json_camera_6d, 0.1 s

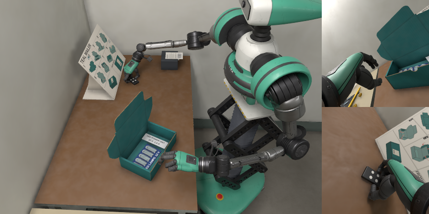R -181 -165 1631, 2 72 70, -75 47 -46, 25, tips 16 19 106, 17 74 107, 6 43 74, -10 40 66, -21 39 59. L 23 231 1027, -70 42 58, 70 56 44, 39, tips 15 -20 124, 24 -74 125, 7 -74 126, -10 -40 66, -21 -39 60. Base. Camera 1028, -2 -71 -71
{"right": {"position": [-0.181, -0.165, 1.631], "rotation": [0.662, 0.514, -0.546, -0.750, 0.474, -0.462], "gripper": 0.025, "thumb": [0.016, 0.019, 0.106], "index": [0.017, 0.074, 0.107], "middle": [0.006, 0.043, 0.074], "ring": [-0.010, 0.040, 0.066], "little": [-0.021, 0.039, 0.059]}, "left": {"position": [0.023, 0.231, 1.027], "rotation": [0.143, -0.711, 0.689, 0.702, 0.563, 0.435], "gripper": 0.039, "thumb": [0.015, -0.020, 0.124], "index": [0.024, -0.074, 0.125], "middle": [0.007, -0.074, 0.126], "ring": [-0.010, -0.040, 0.066], "little": [-0.021, -0.039, 0.060]}, "base": [0.000, 0.000, 0.000]}

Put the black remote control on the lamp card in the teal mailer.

{"right": {"position": [-0.181, -0.165, 1.631], "rotation": [0.662, 0.513, -0.547, -0.750, 0.473, -0.463], "gripper": 0.022, "thumb": [0.016, 0.022, 0.106], "index": [0.016, 0.070, 0.107], "middle": [0.006, 0.043, 0.073], "ring": [-0.010, 0.040, 0.065], "little": [-0.022, 0.039, 0.059]}, "left": {"position": [0.023, 0.231, 1.027], "rotation": [0.143, -0.711, 0.689, 0.702, 0.563, 0.435], "gripper": 0.039, "thumb": [0.015, -0.020, 0.124], "index": [0.024, -0.074, 0.125], "middle": [0.007, -0.074, 0.125], "ring": [-0.010, -0.040, 0.066], "little": [-0.021, -0.039, 0.060]}, "base": [0.000, 0.000, 0.000]}
